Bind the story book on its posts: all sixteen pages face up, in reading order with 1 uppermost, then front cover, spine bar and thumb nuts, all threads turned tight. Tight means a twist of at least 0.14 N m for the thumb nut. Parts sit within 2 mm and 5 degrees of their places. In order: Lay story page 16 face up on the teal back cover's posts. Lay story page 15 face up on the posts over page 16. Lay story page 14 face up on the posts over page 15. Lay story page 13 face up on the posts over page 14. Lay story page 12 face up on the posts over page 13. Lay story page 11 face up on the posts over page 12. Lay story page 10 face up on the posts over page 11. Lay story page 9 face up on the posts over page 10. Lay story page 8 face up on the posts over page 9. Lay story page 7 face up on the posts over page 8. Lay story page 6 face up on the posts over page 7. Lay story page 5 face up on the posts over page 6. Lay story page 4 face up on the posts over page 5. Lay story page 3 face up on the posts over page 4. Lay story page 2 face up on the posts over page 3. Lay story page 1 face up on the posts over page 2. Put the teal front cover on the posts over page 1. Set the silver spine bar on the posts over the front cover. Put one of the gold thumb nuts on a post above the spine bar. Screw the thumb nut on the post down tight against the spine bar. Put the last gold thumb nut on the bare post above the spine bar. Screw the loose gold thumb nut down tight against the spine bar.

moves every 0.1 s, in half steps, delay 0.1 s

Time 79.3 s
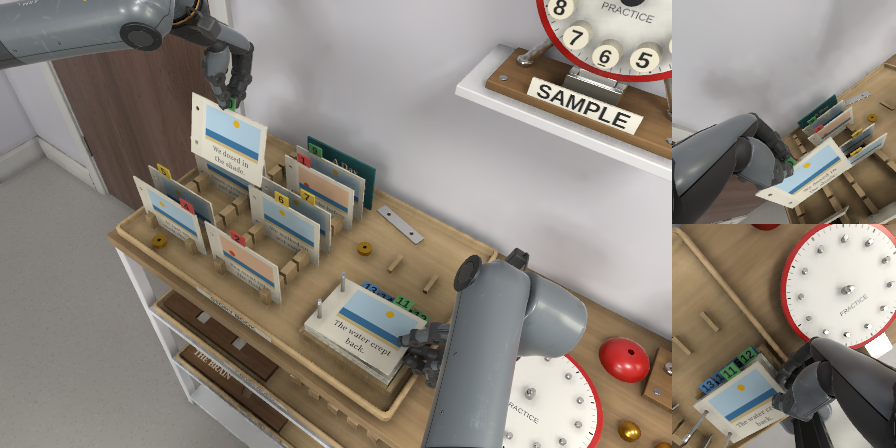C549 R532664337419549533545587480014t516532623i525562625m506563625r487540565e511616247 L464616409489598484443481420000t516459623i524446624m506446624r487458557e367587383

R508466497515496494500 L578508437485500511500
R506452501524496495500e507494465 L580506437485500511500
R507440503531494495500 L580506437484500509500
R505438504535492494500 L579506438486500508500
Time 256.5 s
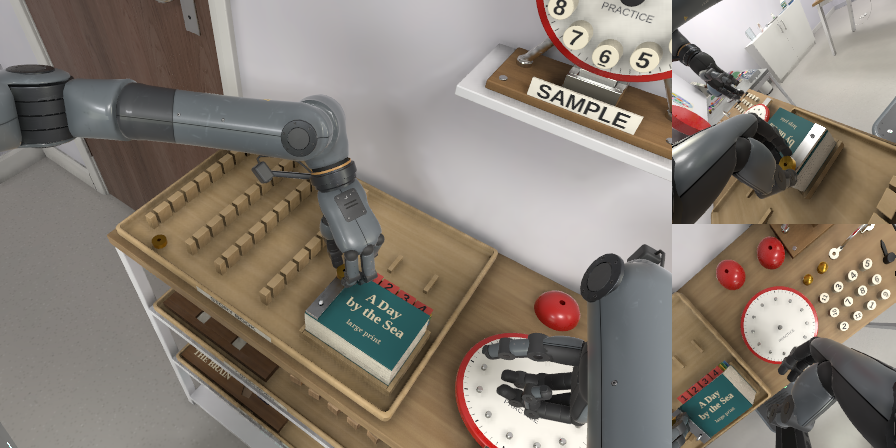C549 R553638318422552534548585480045t517516623i526578625m506578624r487540566e530588228 L507656363500600501453499588017t518469623i525436624m506437624r487458557e410600382

L502502499498592501500
L502500499498576501500t500490498i500505499m500504499
L500500497500554500500t500497500i500502500m500501500r500501500
L500500497501536502500t500501500i500499500m500499500r500501500
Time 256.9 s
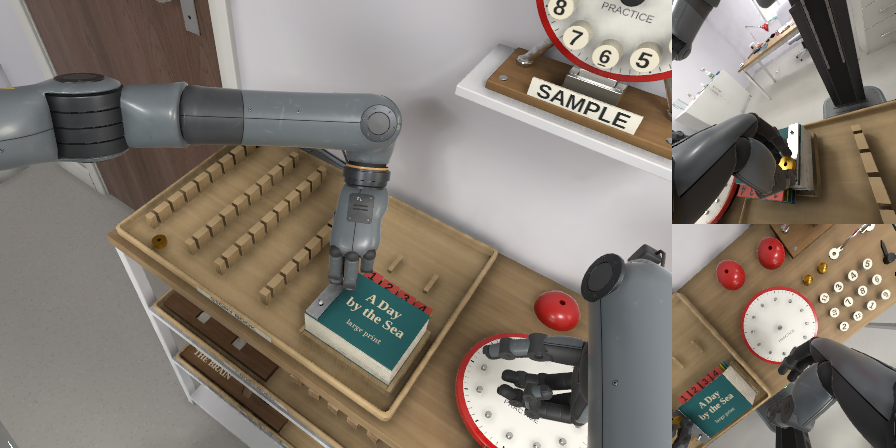C549 R553639318422552534548585480045t517516623i526578625m506578624r487540566e530588228 L507656363500600500519500598017t518469623i525435624m506436624r486457557e431594369

L500500497501520502500t500501500i500499500
L500502497501504502500t500502500i500498500m500498500
L500502500500488500500t500502500i500497500m500497500
L500500500500474500500t500506500i501494500m500494500r500500502
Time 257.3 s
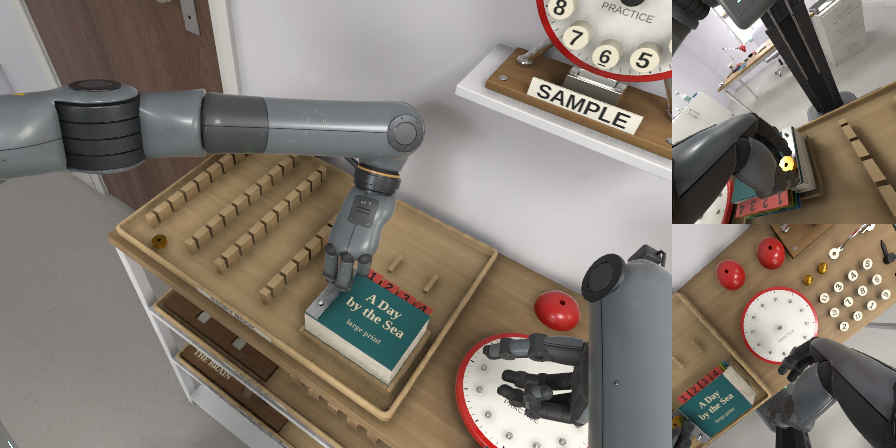C549 R554639318422552534548585480045t517516623i526578625m506578624r487540566e530588228 L507657363500600500533500594022t518472624i525433625m506435624r487458557e435593364

L498500501500456500500t499506499r500501505e450516551
L497500500500436500500i500498500m500496500r500501505
L498500501500416500500t499502500r500501505
L498500501500400497500r500501505
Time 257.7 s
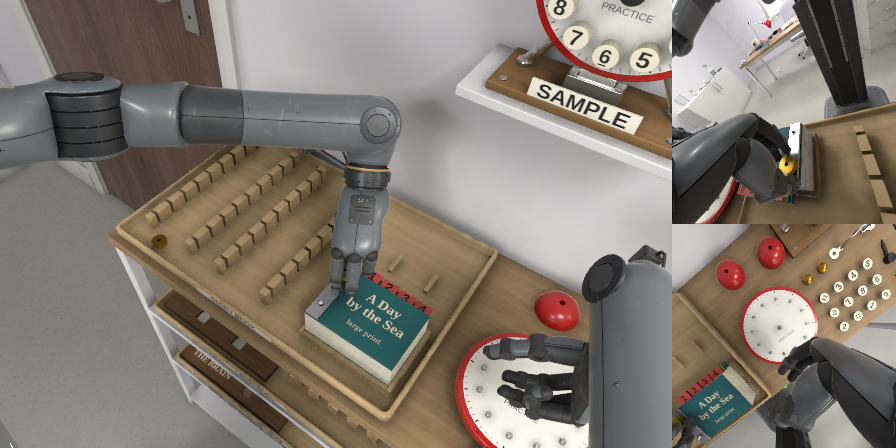C549 R554639318422552534548585480045t517516623i526578625m506578624r487540566e530588228 L507657363499600501495499600033t517478623i526429625m506429624r487459561e421598376

L496502501500394497500i500499500r500501504e393522557
L497500500499396498500i500499500r500500503
L499500498499400498500e422524522
L498502497499402498500r500500501e435544502
